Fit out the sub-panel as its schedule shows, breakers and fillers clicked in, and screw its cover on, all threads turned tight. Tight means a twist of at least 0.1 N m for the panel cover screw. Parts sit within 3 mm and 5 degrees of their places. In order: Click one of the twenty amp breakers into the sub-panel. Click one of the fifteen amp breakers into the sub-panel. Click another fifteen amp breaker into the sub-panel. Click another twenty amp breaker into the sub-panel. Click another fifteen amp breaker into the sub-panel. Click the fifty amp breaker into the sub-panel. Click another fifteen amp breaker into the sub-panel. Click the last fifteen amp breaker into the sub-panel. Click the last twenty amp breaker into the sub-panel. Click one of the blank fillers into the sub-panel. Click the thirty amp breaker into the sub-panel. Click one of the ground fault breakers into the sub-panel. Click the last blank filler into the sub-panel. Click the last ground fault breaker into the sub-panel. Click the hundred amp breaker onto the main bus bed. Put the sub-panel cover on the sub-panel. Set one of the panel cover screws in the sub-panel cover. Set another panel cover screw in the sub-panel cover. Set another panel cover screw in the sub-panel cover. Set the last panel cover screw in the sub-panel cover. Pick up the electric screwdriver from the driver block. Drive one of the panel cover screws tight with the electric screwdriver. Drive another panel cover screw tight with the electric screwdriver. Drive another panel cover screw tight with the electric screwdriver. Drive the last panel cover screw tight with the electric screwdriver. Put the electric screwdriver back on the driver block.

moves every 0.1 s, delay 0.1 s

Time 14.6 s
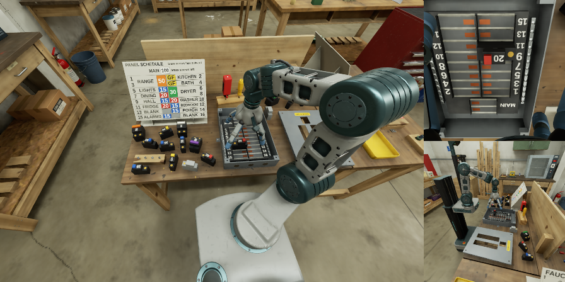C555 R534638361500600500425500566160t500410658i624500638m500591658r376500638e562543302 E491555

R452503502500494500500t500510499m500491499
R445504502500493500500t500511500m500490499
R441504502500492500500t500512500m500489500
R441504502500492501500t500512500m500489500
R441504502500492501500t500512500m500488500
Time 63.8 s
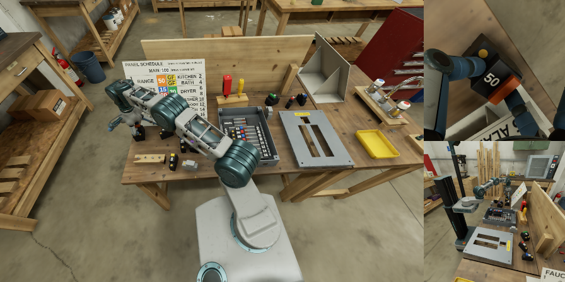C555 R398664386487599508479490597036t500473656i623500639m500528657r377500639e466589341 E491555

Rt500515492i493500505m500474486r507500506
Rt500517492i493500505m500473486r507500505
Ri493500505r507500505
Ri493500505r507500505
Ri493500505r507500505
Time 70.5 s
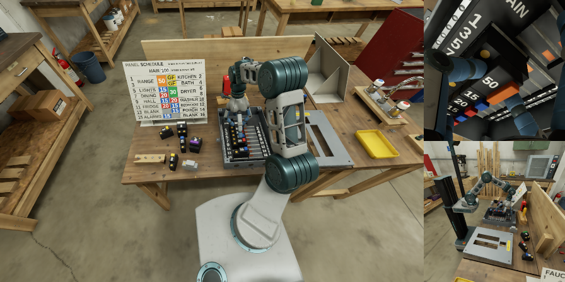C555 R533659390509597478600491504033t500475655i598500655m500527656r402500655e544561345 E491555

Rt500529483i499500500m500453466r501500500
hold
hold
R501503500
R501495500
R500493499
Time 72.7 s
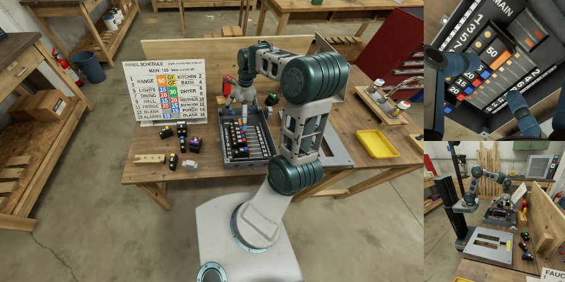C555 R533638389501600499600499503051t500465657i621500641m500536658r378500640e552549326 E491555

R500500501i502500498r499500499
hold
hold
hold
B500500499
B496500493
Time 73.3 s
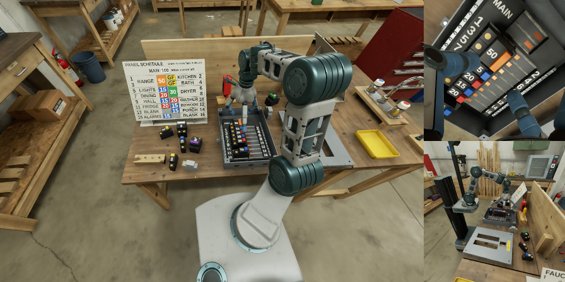C555 R533638389500600500600500503052t500464657i624500638m500536658r376500639e553548325 E491555

B489500481
R501499499 B482501466
R502499499 B475501452
R502500500 B470502442
B465502434
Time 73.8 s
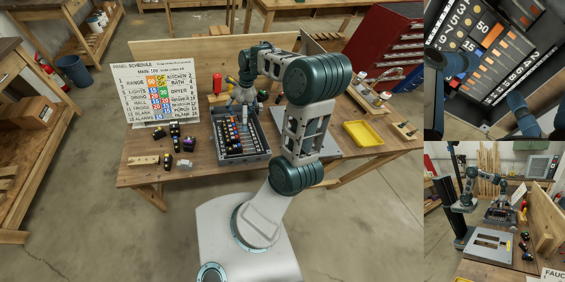C555 R533638389500600499600500503052t500464657i624500638m500536658r376500639e553548324 E491555

R501500499501501500500 B461503428
B459503425
R501499499 B458503423
B459503426
B461503429
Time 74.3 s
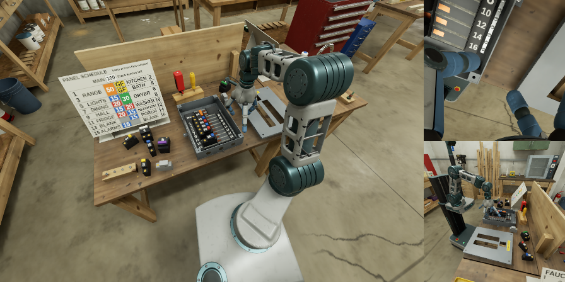C555 R533638390500600500600500502052t500464657i624500638m500536658r376500639e553548324 E491555

B465503436
B469502446
B475502458
R498500500 B482502470
R498501501 B490501482
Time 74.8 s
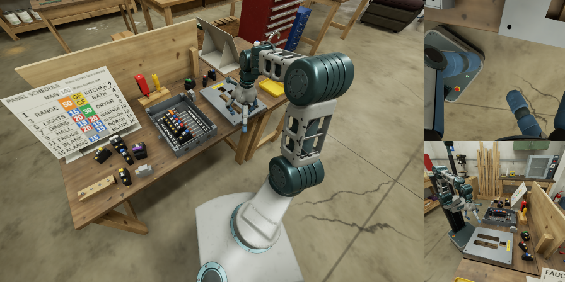C555 R533638390500600500600500502052t500464657i624500638m500536658r376500639e554548323 E491555

R498501501 B497501494
B504501493
R499500500 B510501483
R500500501 B517501470
R501500501 B523500458
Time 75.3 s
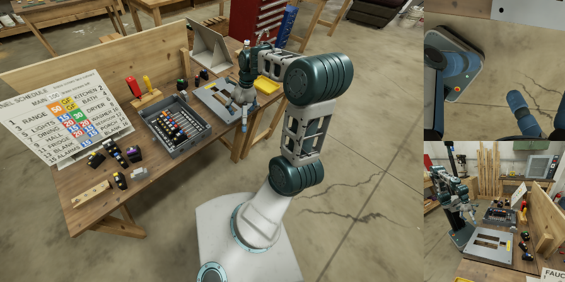C555 R533638390500600500600500502052t500464657i624500638m500536658r376500639e553548325 E491555

B528500448
B533499439
R501500500 B538498432
B541497425
B544497422
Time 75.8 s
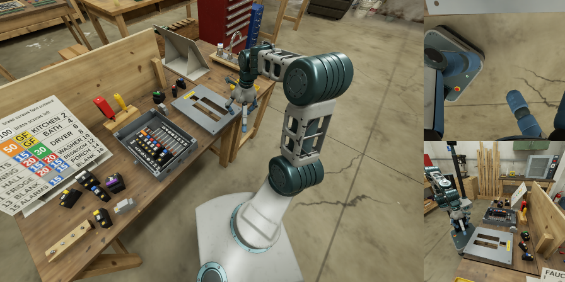C555 R533637390500600500600500502052t500464657i624500638m500536658r376500639e553548324 E491555

R501500500 B546497419
B547496417
B547496416
B547496419
B545496423
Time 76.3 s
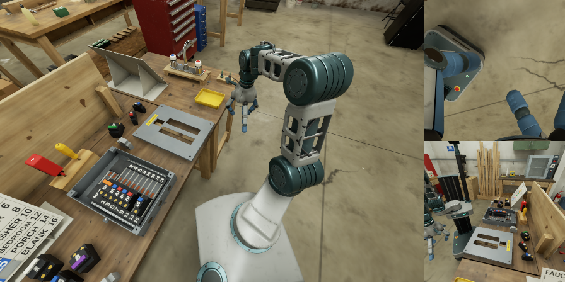C555 R533638390500600500600500502052t500464657i624500638m500536658r376500639e555548326 E491555

B543496427
B540496434
B536497443
B530497452
B525498460
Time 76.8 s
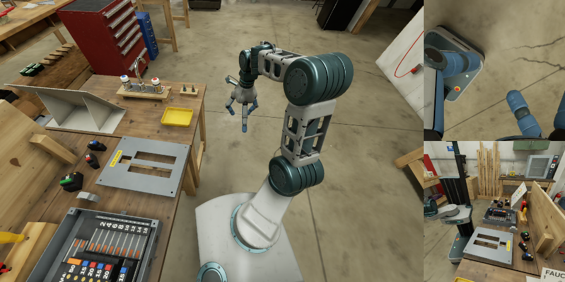C555 R533638389500600500600500502052t500464657i624500638m500536658r376500639e553548324 E491555

B520498469
R499500499 B514498480
B507499490
R498499499500499500500 B502499499
B500499505
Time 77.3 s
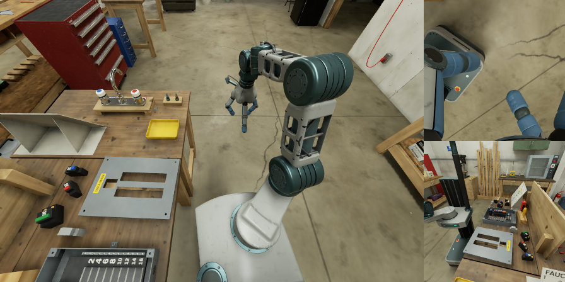C555 R533638389500600500600500502052t500464657i624500638m500536658r376500639e553548324 E491555

B501499510
B502499516
B503499523
B503499529
R499500500 B504499535
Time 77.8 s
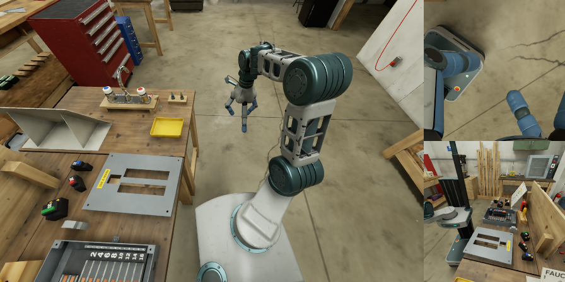C555 R533638390500600500600500503052t500464657i624500638m500536658r376500639e553548324 E491555

B505499540
B506499545
B506499550
B507499556
B508499561
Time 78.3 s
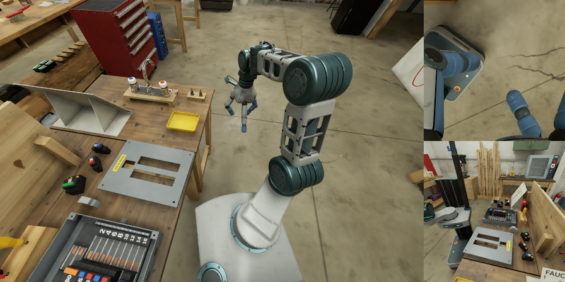C555 R533638390500600500600500503052t500464657i624500638m500536658r376500639e553548324 E491555

R499500500 B508499565
B509499570
B509499574
B510499578
B510500581
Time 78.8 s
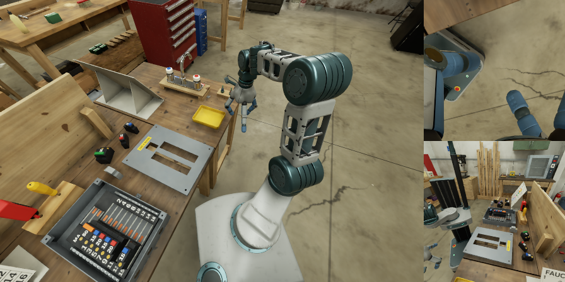C555 R532638389500600500600500503052t500464657i624500638m500536658r376500639e552548324 E491555

B511500584
B511500586
B511500588
B511500590
R499500500 B512500591
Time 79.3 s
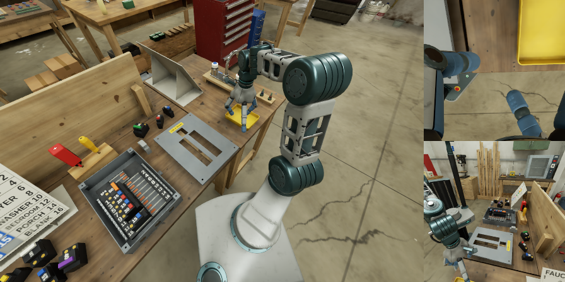C555 R532638389500600500600500503052t500464657i624500638m500536658r376500639e550548325 E491555

B512500591
B512500592
B512500592
B512500592
B511500591
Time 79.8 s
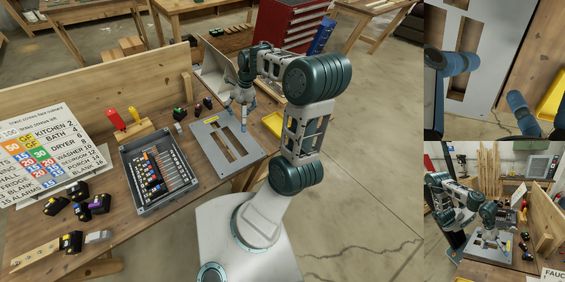C555 R532638390500600500600500503052t500464657i624500638m500536658r376500639e552548325 E491555

B511500588
B511500585
B511500583
B511500581
B511500577
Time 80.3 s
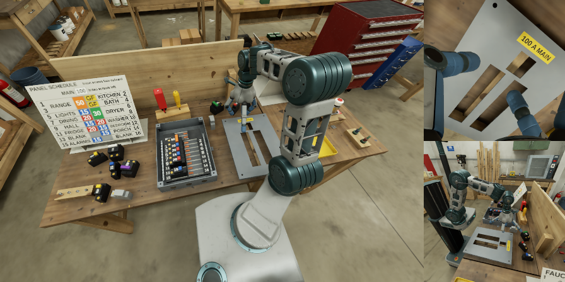C555 R532638390500600500600500503052t500464657i624500638m500536658r376500639e552548325 E491555

B510499573
R501500500 B509499570
Re503502500 B509499566
B508499561
B507499556
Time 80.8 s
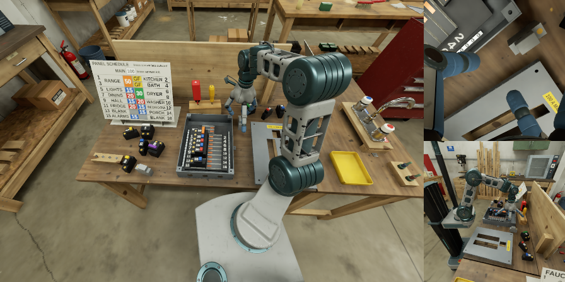C555 R532638390500600500600500503052t500464657i624500638m500536658r376500639e553548325 E491555

B507499550
B506499544
R501500500 B505499539
B504499533
B504499527
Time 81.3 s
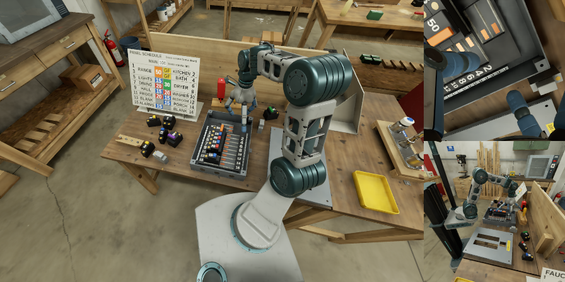C555 R532638389500600500600500503052t500464657i624500638m500536658r376500639e552549325 E491555

R501500500 B503499521
B502499514
R501500500 B501499508
hold
hold
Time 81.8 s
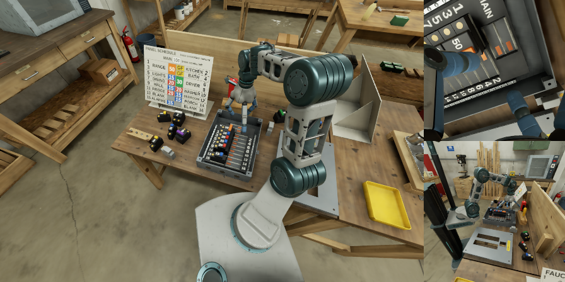C555 R533638390500600500600500503052t500464657i624500638m500536658r376500639e553549325 E491555

hold
B500500500
E488497
E462489
E429480
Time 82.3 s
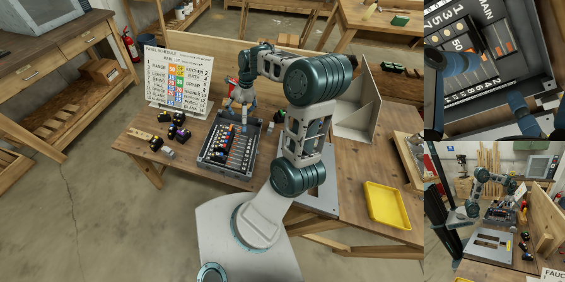C555 R531638390500600500600500504052t500464657i624500638m500536658r376500639e552549325 E490555

E404473
E395470
E406473
E435481
hold
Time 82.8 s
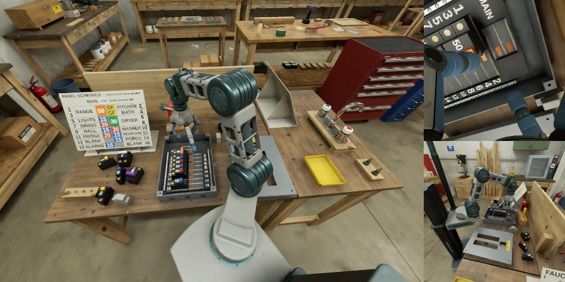C547 R457640386500600500588500548052t500464657i624500638m500536658r376500639e505551337 E464548

hold
hold
hold
hold
hold
R509502507500491500500t500502500m500497500
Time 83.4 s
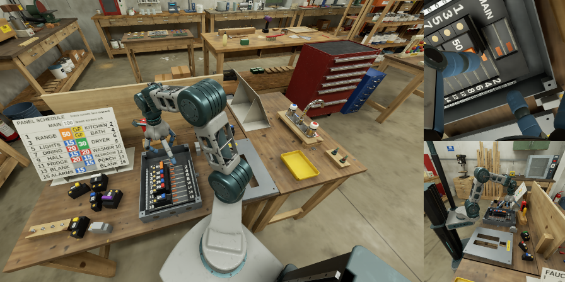C545 R439641379500600500581500558052t500464657i624500638m500536658r376500639e492552337 E457546

R519504514500482500500t500504500m500494500
R529505521500474500500t500504500
R533506524500468500500t500504500m500494500
R536507526500465500500t500504500
R538507527500465500500t500504499i499500501m500493498
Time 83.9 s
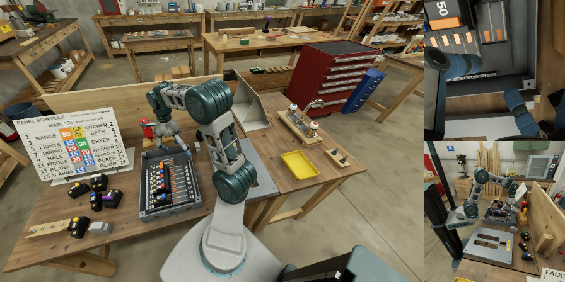C545 R448643386500600500561500579043t500468657i624500638m500531658r376500639e497553339 E457546

R538507527501465500500t500513495i495500504m500480491r502500502
R538507526501464500500t500501500i501500500m500501500r500500499
R540508526501464499500
R541509526501464499500
R543509525501465500500t500498501
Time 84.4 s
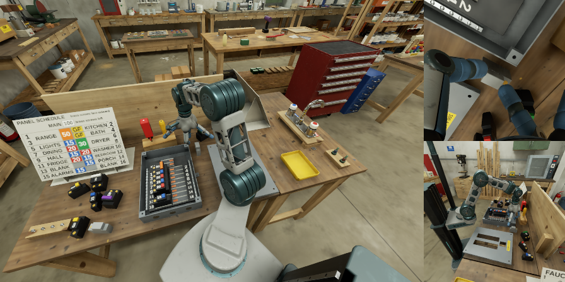C545 R470647401500600500494500600030t500474656i624500639m500523656r377500639e506555344 E457546

R545509524501465500500
R548510523501465500500e524510510
R550511523501464500500
R551509524502464500500
R549506527502464500500
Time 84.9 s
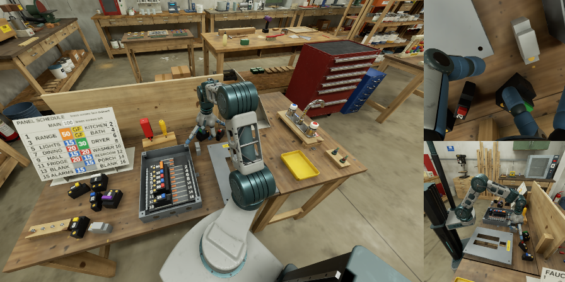C545 R494652414499600501435498576036t500472657i625500638m500528657r376500638e517559350 E457546

R544503532502464499500
R541499536501465499500
R537496540502465499500
R533494543502465498500
R530495544502465498500
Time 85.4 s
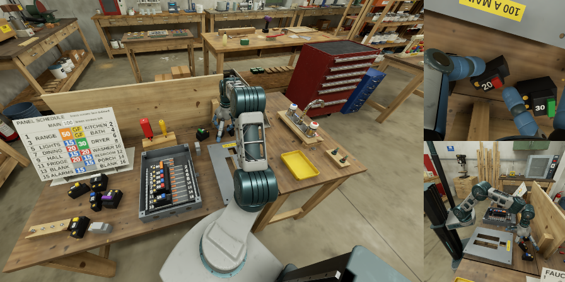C545 R517653431498600502402497521036t500472657i625500638m500528657r376500638e527567361 E457546

R526499543503468498500
R520509533503476499500
R512517520502485499500
R504513509501493499500
R500505503
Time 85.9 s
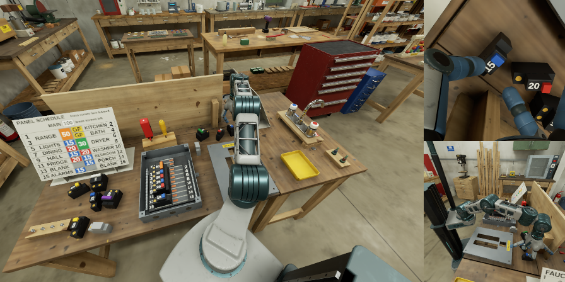C545 R530655449498600504404499473036t500472657i625500638m500528657r376500638e529583375 E457546

hold
hold
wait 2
R499499500
hold
R499500500
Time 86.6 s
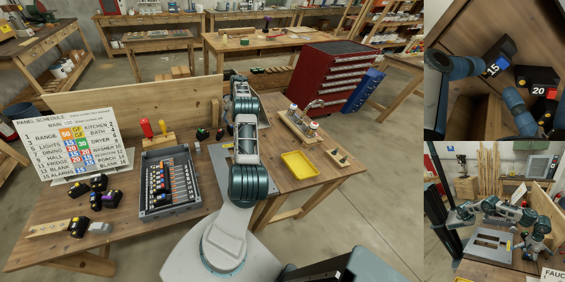C545 R530657450499600505404500471036t500472657i625500638m500528657r376500638e529584375 E457546

hold
hold
R500512500500499500500
R500524499e504510501
R500528499500499500500
R500523499
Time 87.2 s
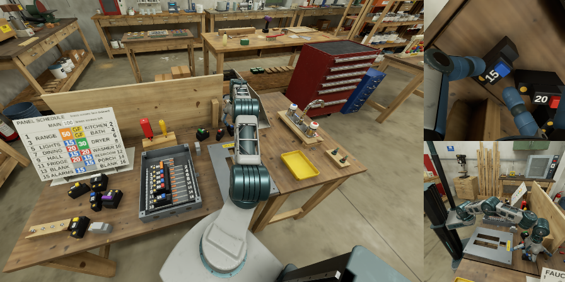C545 R530663450499600505405500470036t500472657i625500638m500528657r376500638e530586376 E457546

R499514500
hold
hold
hold
hold
Rt500511500m500488500
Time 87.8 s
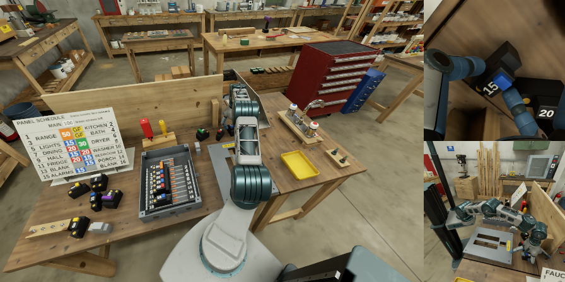C545 R530668450499600505405500470036t500472657i625500638m500528657r376500638e530589376 E457546

hold
Rt500506500m500494500
Rt500504497i498500501m500493495r501500501
Rt500511493i495500504m500482489r504500503
Rt500517489i493500506m500472482r507500506
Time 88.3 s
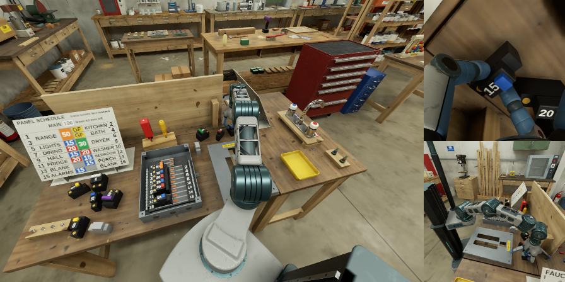C545 R530668450499600505405500470020t500480657i623500639m500520657r377500639e530589376 E457546

Ri493500505m500474484r507500506
Rt500516491i493500505m500473484r507500505
Rt500516492i493500505r507500505
Ri493500505r507500505
Ri493500505r507500505
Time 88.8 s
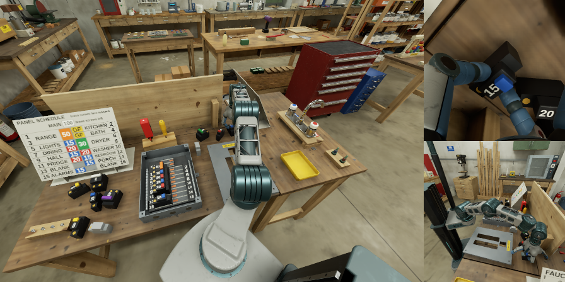C545 R530668450499600505405500470018t500481655i613500647m500519656r387500647e530589376 E457546

Ri493500504r507500505
R500492500i493500504r507500504
R500478500i493500504
R499464498
R497456495500502500500i495500503r503500502
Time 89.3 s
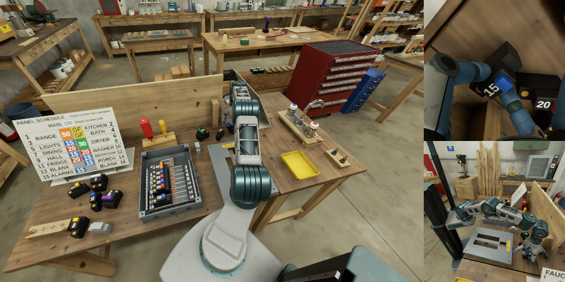C545 R530662450499600505405500470018t500481656i603500653m500519656r397500653e530587376 E457546

R491458485500506500500i495500503r504500502
R482467471500512500500
R474479458500517500500i498500501r501500500
R470488451499519500500r501500500e495465459
R468494449499520500500r502500501
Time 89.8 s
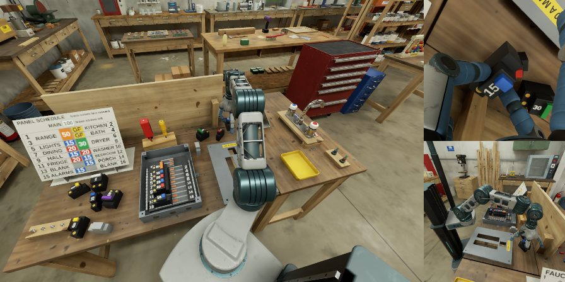C545 R521646437500600506401500489018t500481656i597500656m500519656r400500655e528570364 E457546

R468496448499521500500
R468496448499521501500
R468495448499521501500
R469495449499521500500
R467495449499521500500
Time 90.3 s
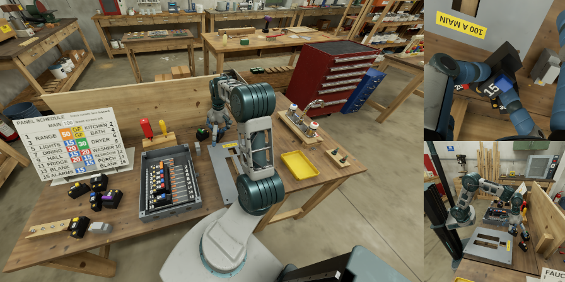C545 R505643409501600506404500527018t500481656i597500656m500519656r402500656e525556342 E457546

R466496449499521500500
R468496449499521501500
R468496448499521501500
R467495449498521500500
R466495449498521500500
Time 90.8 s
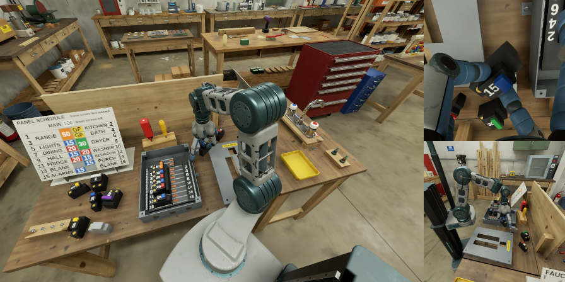C545 R490642385503600506419499558018t500481656i597500656m500519656r402500656e523548325 E457546

R466496449499521500500
R467496448499521501500
R467495449499521501500
R467496449499521500500
R467497449499521500500
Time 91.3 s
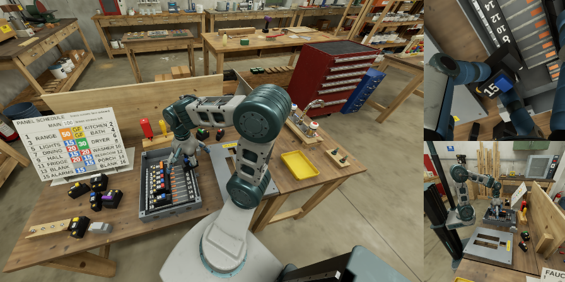C545 R471639356504600504450499587018t500481656i597500656m500519656r403500656e524546317 E457546

R470504455499518500500
R477515465499514501500e484502502
R485524478499509501500e482503501
R493527488
R495521496
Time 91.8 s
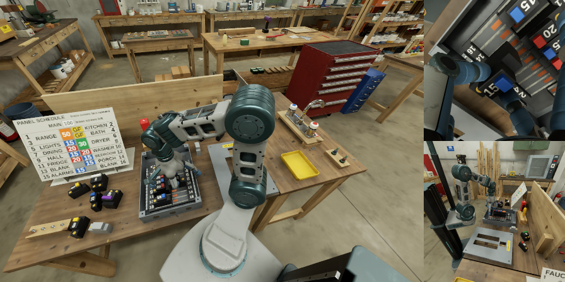C545 R460646337505600502474499597018t500481656i597500656m500519656r403500656e518547318 E457546

R498511500499500500500
R500502500
hold
hold
R500510500501500501500
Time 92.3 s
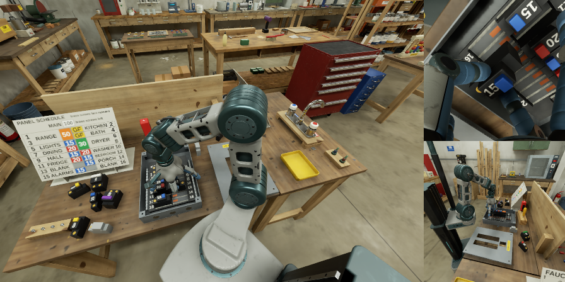C545 R459650337505600502474500597018t500481656i597500656m500519656r403500656e515547318 E457546

R500521500501500502500
R500525500501500502500
R500521500501500501500
R500518500
R499514500
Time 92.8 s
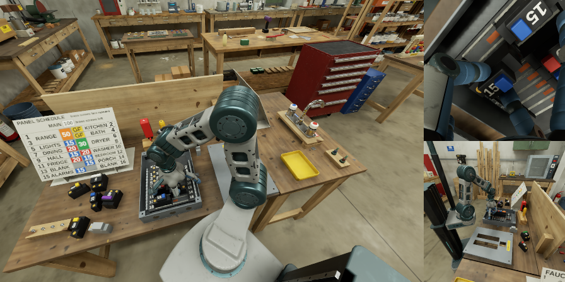C545 R459660337503600503475498597018t500481656i597500656m500519656r403500656e511548319 E457546

R500508500
hold
hold
hold
R500509500t500524486i501500499m500462472r499500499
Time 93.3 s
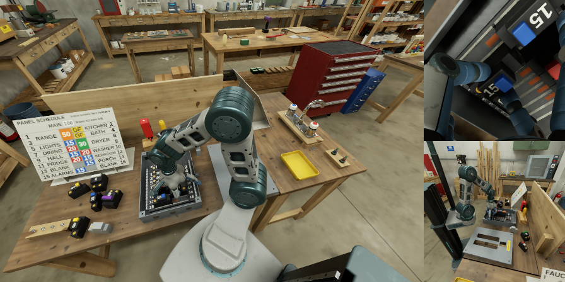C545 R459663337503600503475498597018t500481656i597500656m500518656r403500656e508549320 E457546

R500516500t500529481m500456463
R500515500t500530480
Rr501500500
Ri499500501
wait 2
R499504500
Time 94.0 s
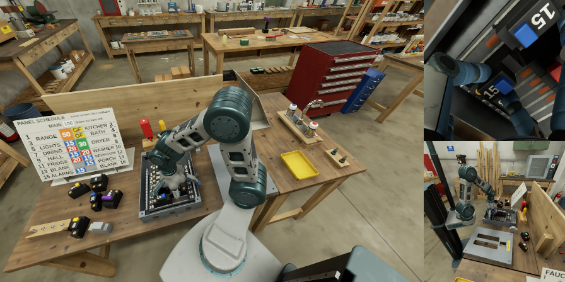C545 R459664337503600504475497597017t500482654i598500656m500518655r403500655e507549321 E457546

R499496500
R499495500
hold
R499496500
hold
hold
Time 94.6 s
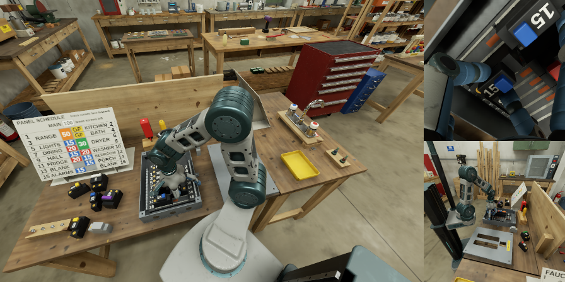C545 R460663337503600503474498597017t500482655i597500656m500518656r403500656e508549320 E457546

R499498500t500516491m500475485
R499499500t500501500m500501500
Rt500498500m500502500
R499498500t500496500m500504500
R499487500
R500474499t500501500i502500499m500500499r498500499
R499464499t500490501i513500493m500511501r488500494
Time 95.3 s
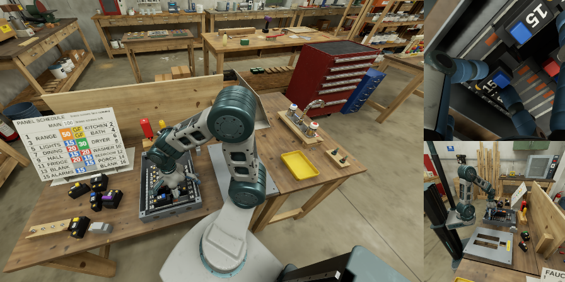C545 R459660337503600503474498597026t500477655i597500656m500522656r403500656e510549320 E457546

R494463499t500488501i515500491m500512501r485500492
R473475498500500499500t500489501i515500491m500511501r482500489
R452489496500499498500t500495501i514500490r486500490
R438499495i512500491r488500491
R436502494500499498500i509500493
